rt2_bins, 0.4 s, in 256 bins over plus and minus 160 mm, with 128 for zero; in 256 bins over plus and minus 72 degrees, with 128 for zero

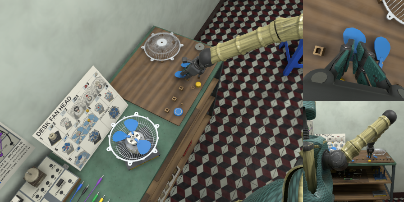R 797 -386 56, 49 10 -87, 22 -98 1, 9. Base. Camera 246 274 1201, 43 -30 -85, -71 -70 -11

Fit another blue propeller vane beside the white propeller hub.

0 128 127 132 128 128 128 254 128 128 128
